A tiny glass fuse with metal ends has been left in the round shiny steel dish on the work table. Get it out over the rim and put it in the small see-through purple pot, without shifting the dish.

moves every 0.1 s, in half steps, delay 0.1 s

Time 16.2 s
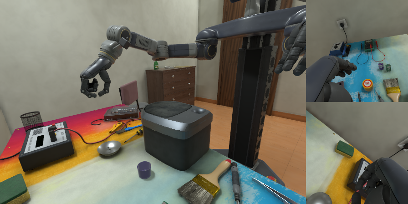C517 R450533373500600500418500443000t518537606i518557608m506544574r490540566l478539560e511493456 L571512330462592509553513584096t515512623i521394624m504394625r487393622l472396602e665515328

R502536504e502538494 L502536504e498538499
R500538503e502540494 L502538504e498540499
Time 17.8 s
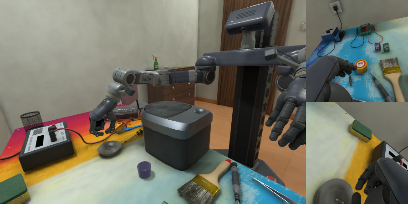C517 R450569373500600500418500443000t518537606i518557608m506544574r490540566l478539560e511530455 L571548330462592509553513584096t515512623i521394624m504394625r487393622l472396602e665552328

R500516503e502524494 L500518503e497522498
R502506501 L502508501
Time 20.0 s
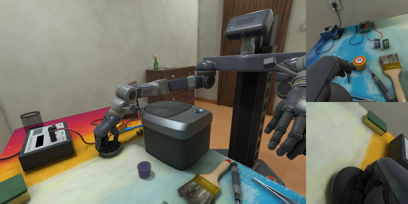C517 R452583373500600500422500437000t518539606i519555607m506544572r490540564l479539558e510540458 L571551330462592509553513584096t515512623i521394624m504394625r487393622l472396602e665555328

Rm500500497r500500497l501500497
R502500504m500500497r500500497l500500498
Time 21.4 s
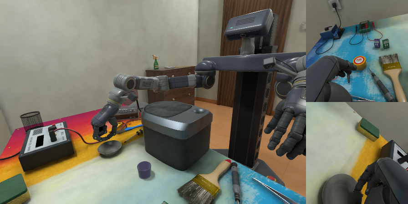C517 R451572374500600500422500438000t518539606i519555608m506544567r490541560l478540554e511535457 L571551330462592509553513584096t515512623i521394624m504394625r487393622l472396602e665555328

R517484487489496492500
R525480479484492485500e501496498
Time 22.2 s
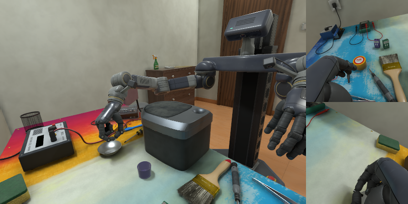C517 R466566360532590471432501426000t518539606i519555608m506544567r490541560l478540554e511539456 L571551330462592509553513584096t515512623i521394624m504394625r487393622l472396602e665555328

R533498472475490477500
R534500471477490478500
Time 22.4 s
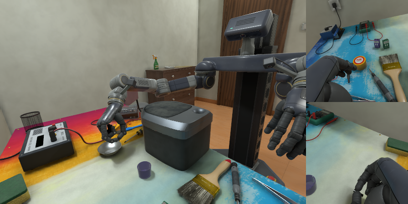C517 R469566357539586466434500425000t518539606i519555608m506544567r490541560l478540554e512542455 L571551330462592509553513584096t515512623i521394624m504394625r487393622l472396602e665555328

R534500471477490478500
R537502470475490477500
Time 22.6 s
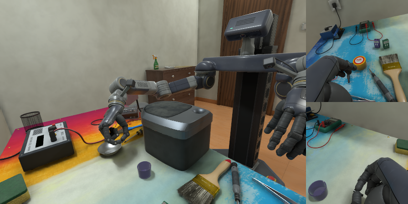C517 R474565353549577459438498422000t518539606i519555608m506544567r490541560l478540554e513545453 L571551330462592509553513584096t515512623i521394624m504394625r487393622l472396602e665555328

R538504469475490477500
R535508469478490479500
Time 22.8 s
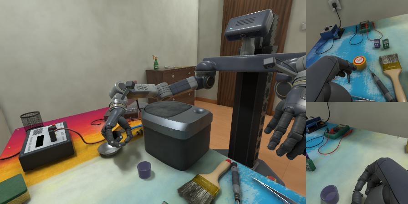C517 R477566350555571456440497420000t518539606i519555608m506544567r490541560l478540554e514548451 L571551330462592509553513584096t515512623i521394624m504394625r487393622l472396602e665555328

R534508471481490481500
R525508479485494486500
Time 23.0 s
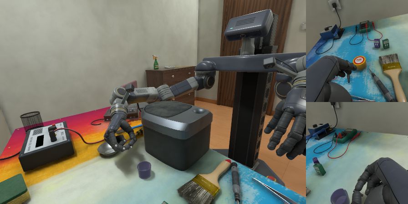C517 R482567345563562453444495418000t518539606i519555608m506544567r490541560l478540554e516550448 L571551330462592509553513584096t515512623i521394624m504394625r487393622l472396602e665555328

R518506486492496491500
R509502494495498496500
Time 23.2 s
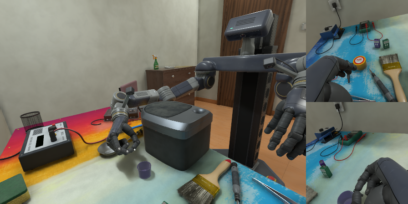C517 R483567344565559452444494417000t518539606i519555608m506544567r490541560l478540554e517551446 L571551330462592509553513584096t515512623i521394624m504394625r487393622l472396602e665555328

R504498501
hold
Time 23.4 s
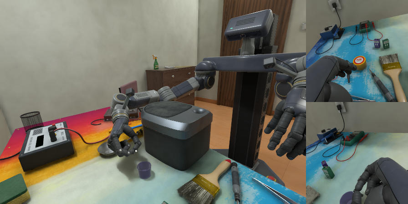C517 R483567344565558452444494417000t518539606i519555608m506544567r490541560l478540554e517551446 L571551330462592509553513584096t515512623i521394624m504394625r487393622l472396602e665555328

hold
R511502496
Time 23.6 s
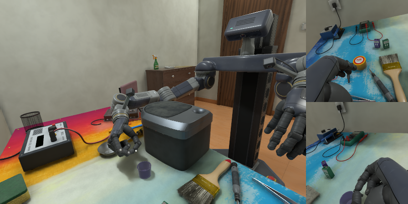C517 R483567344565559452444494417000t518539606i519555608m506544567r490541560l478540554e517551446 L571551330462592509553513584096t515512623i521394624m504394625r487393622l472396602e665555328

R520506487
R525512483
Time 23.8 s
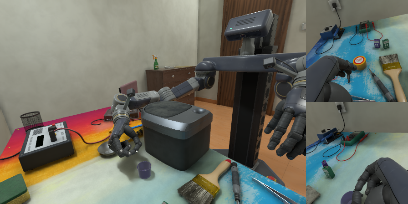C517 R486568342565559452444494417000t518539606i519555608m506544567r490541560l478540554e517553446 L571551330462592509553513584096t515512623i521394624m504394625r487393622l472396602e665555328

R526518482e504510498
R522524484
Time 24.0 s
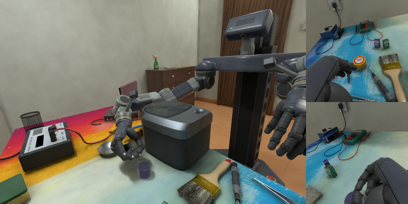C517 R488570340565559452444494417000t518539606i519555608m506544567r490541560l478540554e517554446 L571551330462592509553513584096t515512623i521394624m504394625r487393622l472396602e665555328

R514524491
R510518497
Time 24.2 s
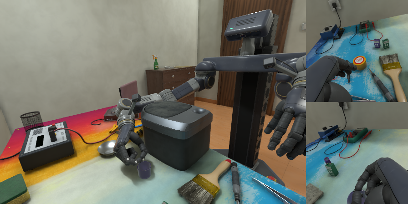C517 R489573339565559452444494417000t518539606i519555608m506544567r490541560l478540554e518555446 L571551330462592509553513584096t515512623i521394624m504394625r487393622l472396602e665555328

R506512502t500501500
R503506502t500501500i500499500
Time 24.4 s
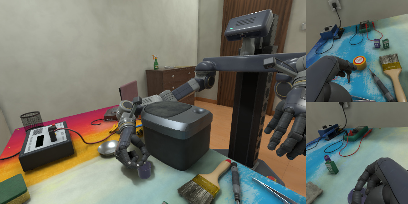C517 R490575339565559452444494417000t518539606i519555608m506544567r490541560l478540554e518557446 L571551330462592509553513584096t515512623i521394624m504394625r487393622l472396602e665555328

Rt500499500i500501500
Rt500498500i500503500
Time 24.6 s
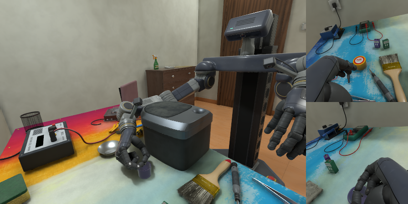C517 R490575338565559452444494417000t518539606i519555608m506544567r490541560l478540554e518557446 L571551330462592509553513584096t515512623i521394624m504394625r487393622l472396602e665555328

Rt500496500i500504500
Rt500496500i499504500m500500502r500500502l500500502
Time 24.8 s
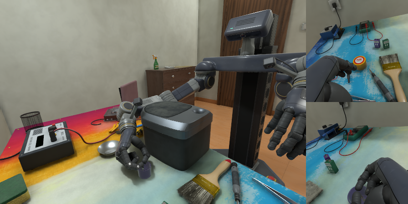C517 R490575338565559452444494417000t518537606i519558608m506544567r490541560l478540554e518557446 L571551330462592509553513584096t515512623i521394624m504394625r487393622l472396602e665555328

Rt500496500m500500505r500499504
Rm500500505r500499505
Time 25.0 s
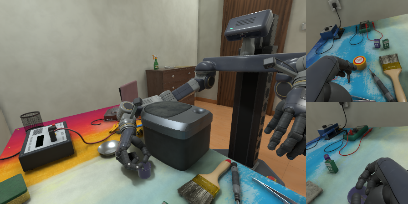C517 R490575338565559452444494417003t518534606i518560608m506543571r490541563l478540556e518557446 L571551330462592509553513584096t515512623i521394624m504394625r487393622l472396602e665555328

Rm500500502r500499503l500500502
Rm500500502r500500502
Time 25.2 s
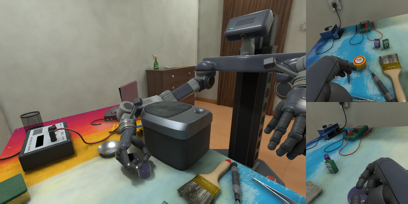C517 R490575338565559452444494417003t518534606i518560608m506543572r490540565l478540557e518557446 L571551330462592509553513584096t515512623i521394624m504394625r487393622l472396602e665555328

Rm500500502
Rr500500501l501500501
hold
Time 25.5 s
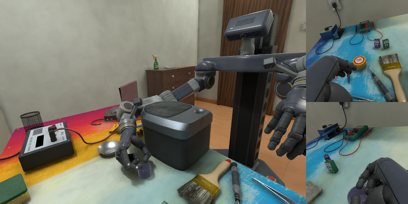C517 R490575338565559452444494417003t518533606i518560608m506543574r490540566l479540558e518557446 L571551330462592509553513584096t515512623i521394624m504394625r487393622l472396602e665555328

R500496503
R500486503l500499501
R502470501
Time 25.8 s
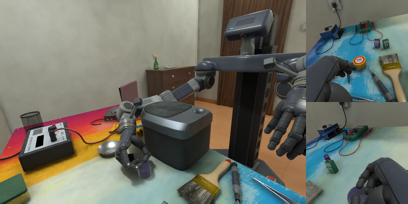C517 R490573338565559452444494417003t518533606i518560608m506543574r490540566l478540559e518556446 L571551330462592509553513584096t515512623i521394624m504394625r487393622l472396602e665555328

R502446504502498501500
R505426506504498501500t500496501i500504500
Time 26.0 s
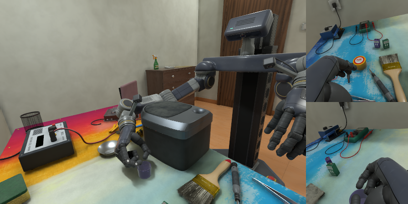C517 R490567339565559453445494417004t518533606i518561608m506543574r490540566l478539559e517554446 L571551330462592509553513584096t515512623i521394624m504394625r487393622l472396602e665555328

R506410509506496502500t499488501i499513500
R509402512506494505500t497481505i497520504
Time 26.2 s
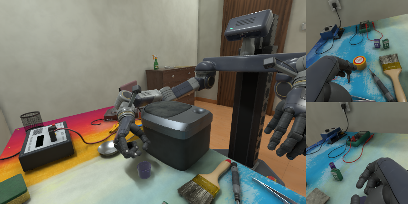C517 R490559339565560454446495416011t518529607i518565608m506543574r490540566l478539559e517548445 L571551330462592509553513584096t515512623i521394624m504394625r487393622l472396602e665555328

R513398517508494506500t497484511i497523516
R516400522509494504500t498479516i498524516
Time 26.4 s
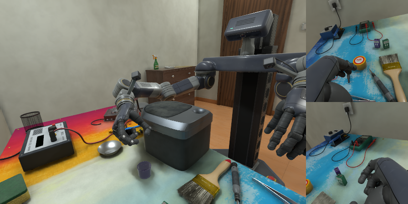C517 R492546341565564459448497415036t515514615i514586620m506543574r490540566l478539559e516541444 L571551330462592509553513584096t515512623i521394624m504394625r487393622l472396602e665555328

R518410526508494503500t499473511i500521509e499432502
R518422526506494502500t501478504e504446505
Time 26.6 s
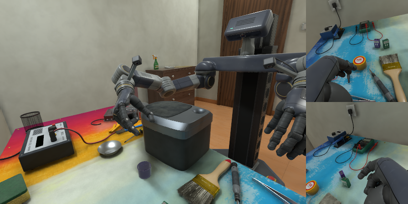C517 R493538343565565461450499414055t515501624i514598625m506543574r490540566l478539559e516534445 L571551330462592509553513584096t515512623i521394624m504394625r487393622l472396602e665555328

R513444522503496502500t501488500i501508499
R511466516502498501500t500495499
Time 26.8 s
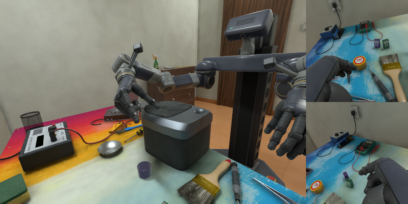C517 R495531346565567463451500413070t516489623i515604624m506543574r490540566l478539559e516530445 L571551330462592509553513584096t515512623i521394624m504394625r487393622l472396602e665555328

R506482509
hold
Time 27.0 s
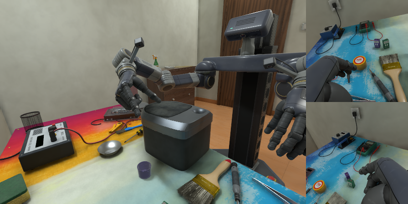C517 R495530347565567464451500413071t515488623i515604624m506543574r490540566l478539559e516529446 L571551330462592509553513584096t515512623i521394624m504394625r487393622l472396602e665555328

hold
hold
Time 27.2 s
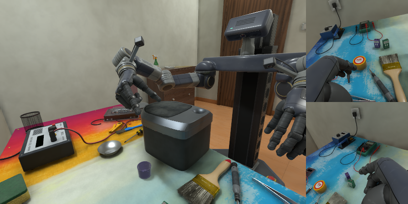C517 R495530347565567464451500413071t515487623i515604624m506543574r490540566l478539559e516529446 L571551330462592509553513584096t515512623i521394624m504394625r487393622l472396602e665555328

hold
hold
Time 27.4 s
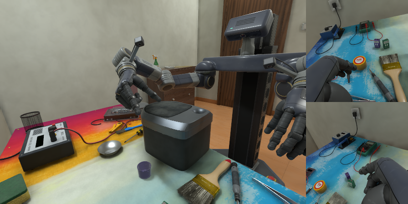C517 R495530347565567464451500413071t515487623i515604624m506543574r490540566l478539559e516529446 L571551330462592509553513584096t515512623i521394624m504394625r487393622l472396602e665555328

hold
hold
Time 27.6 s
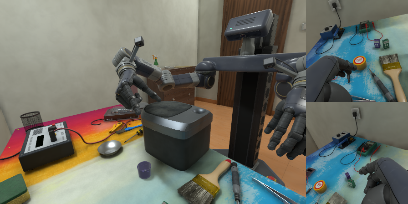C517 R495530347565567464451500413071t515487623i515604624m506543574r490540566l478539559e516529446 L571551330462592509553513584096t515512623i521394624m504394625r487393622l472396602e665555328

hold
hold
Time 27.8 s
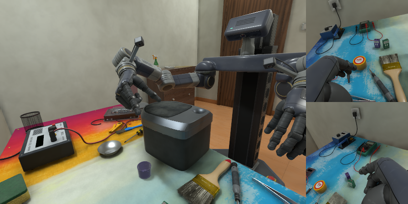C517 R495530347565567464451500413071t515487623i515604624m506543574r490540566l478539559e516529446 L571551330462592509553513584096t515512623i521394624m504394625r487393622l472396602e665555328

hold
hold
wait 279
done
